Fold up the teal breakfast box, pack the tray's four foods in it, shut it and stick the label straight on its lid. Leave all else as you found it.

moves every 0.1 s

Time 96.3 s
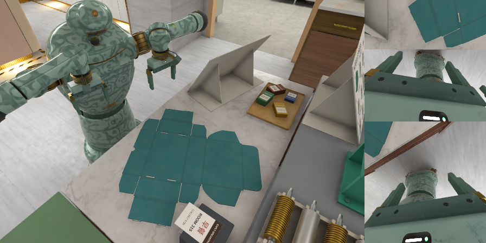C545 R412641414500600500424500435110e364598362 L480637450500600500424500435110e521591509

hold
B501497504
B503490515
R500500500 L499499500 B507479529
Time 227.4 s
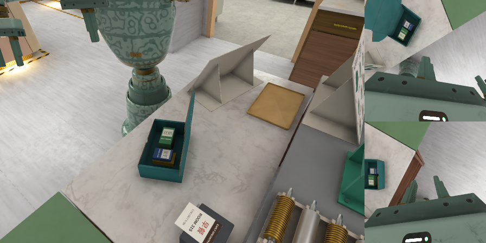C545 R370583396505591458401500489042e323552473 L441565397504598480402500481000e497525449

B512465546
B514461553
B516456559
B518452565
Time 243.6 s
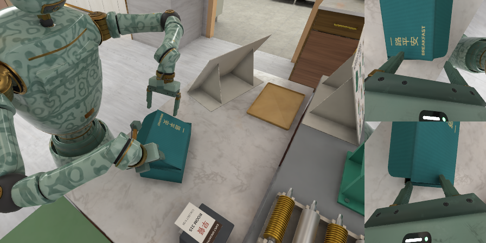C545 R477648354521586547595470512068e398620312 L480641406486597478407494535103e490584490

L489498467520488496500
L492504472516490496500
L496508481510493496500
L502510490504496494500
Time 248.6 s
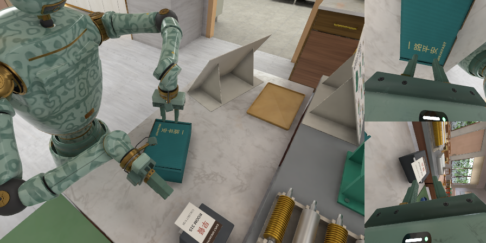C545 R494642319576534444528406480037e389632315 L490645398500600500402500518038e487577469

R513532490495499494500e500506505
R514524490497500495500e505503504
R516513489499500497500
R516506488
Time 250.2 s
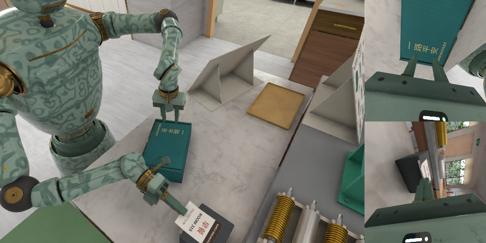C545 R505653311578525443521403485000e394632317 L490645398500600500402500518038e487577469

R491459508504500505500
R489455515506499509500e504482491
R484467534505494508500e501488493
R480482552502489504500
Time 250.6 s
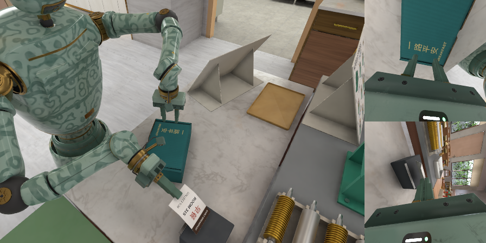C545 R499636319577537448530407480000e394627314 L490645398500600500402500518038e487577469

R478493562501487501500
R478498565500486500500
R478502566500486500500
R478502566500486500500e504514513
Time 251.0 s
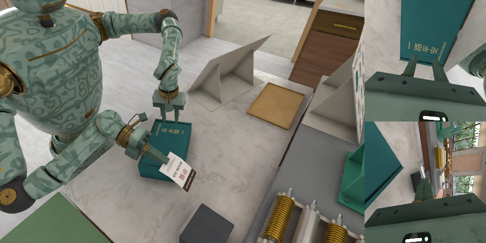C545 R490634346585538464535407486000e393632317 L490645398500600500402500518038e487577469

R478502565501487499500e507514515
R479501560501488499500 L501500500
R484501548500490500500 L510502499
R488501535500492500500 L517503499
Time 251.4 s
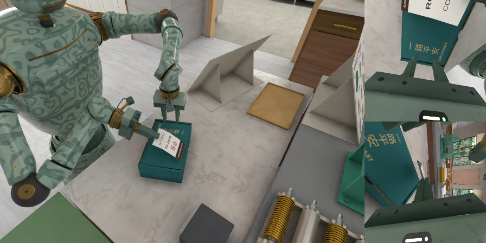C545 R482635370590537479536407492000e396638324 L491646398500600500402500518038e487578469

R494501519 L513503499
R498500507
hold
hold
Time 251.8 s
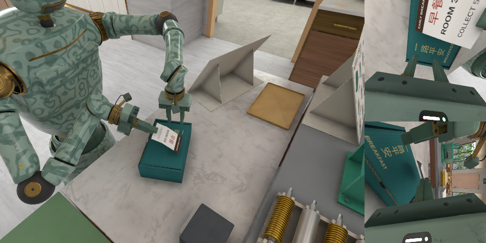C545 R481636375591537483537407493000e397640326 L495647397500600500402500518038e487579468

hold
R500505500500499500500
R500510501
R500513501
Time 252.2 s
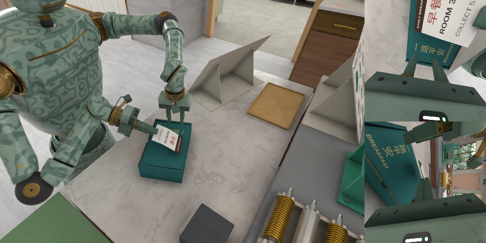C545 R481638375591537483537407494000e396640325 L495646397500600500402500518038e487579468

R500513502
R497512502500499501500
R495512501 L499500499
R493513501500500501500 L498501490
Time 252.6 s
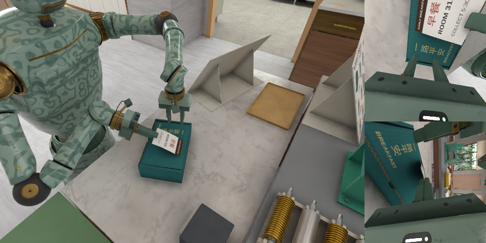C545 R480643376591538484538408494000e394641325 L495647397500600500402500518038e487579468

R493514501500500502500 L496504479
R493518501501500504500e495502499 L494507467
R494521501501500505500e496502500 L493508460
R496514501e497501501 L494508461
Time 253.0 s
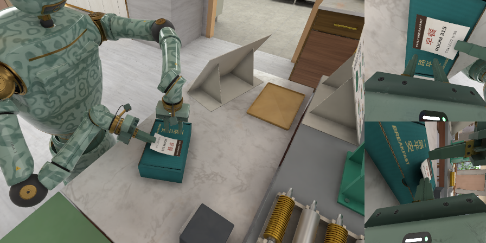C545 R477651376589543484542410493000e391642325 L493649384500600501402499518038e483583455

L495509467
R498499501500500501500 L496510478
L497513488
R499499501 L499514495
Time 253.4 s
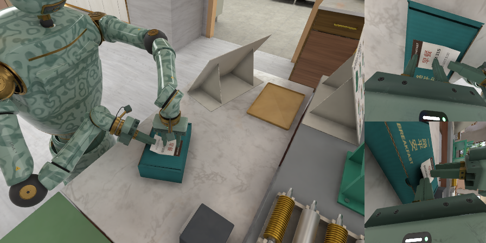C545 R477652376588544484543410493000e391642325 L491654374500600501402500518038e477587444

L500513499
L500508501
hold
hold
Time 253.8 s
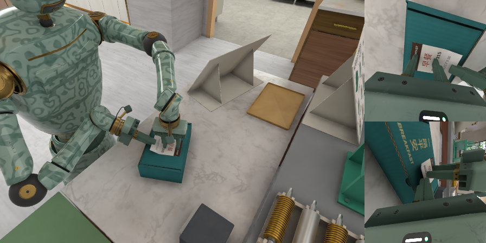C545 R477653376588544484543410493000e391642325 L491656374501600500402501518038e477589444

R498498501500500500510
R498498501500500500509
R498499501
hold
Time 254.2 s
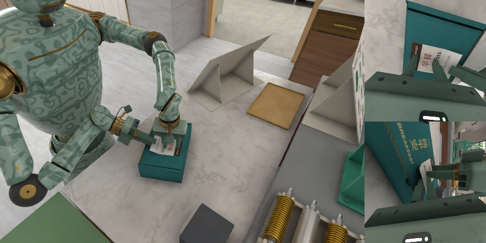C545 R477653376588544484543410493008e391642325 L491656374501600500402501518038e477589444

R494495501
R487490502
R486487494500500500508 L498502501
R493489477 L496496501
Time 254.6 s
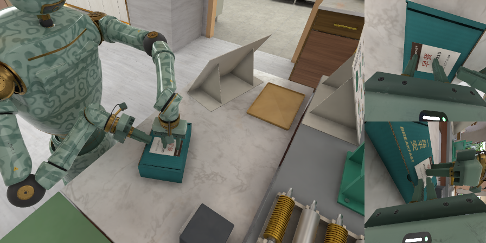C545 R473649376588544484544410493016e388643324 L491656374501600500402501518039e477589444

R499489461500501500505 L487493503
R501488453e477465464 L475494505
R500488455500500499506e476464467 L475501505
R500491464 L485510503e501500501
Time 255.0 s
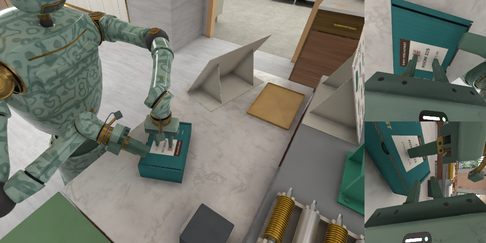C545 R473645360588544483543410492027e379630311 L484655375500600500402500518038e479586446

R500494477500500500503 L494512501
L498506501
R500500498
hold
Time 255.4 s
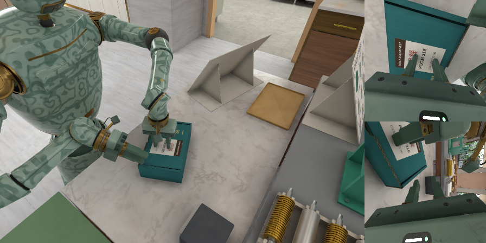C545 R472643352589544484543410492030e376625307 L482657375501600500402501518038e479586446

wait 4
R501500500
hold
hold
R500500500
hold
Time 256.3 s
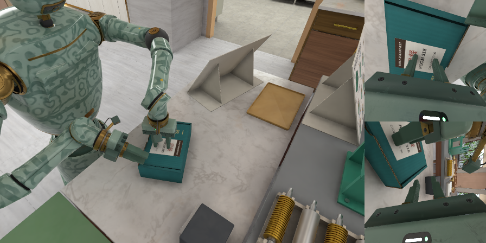C545 R473643352589544484543410492030e376626307 L482657375502600499402502518038e479586446

R499499498 L498504501
R497492488500500501500 L498493502
R493484476500500503514 L499480506
R489476465501500504500 L503467519
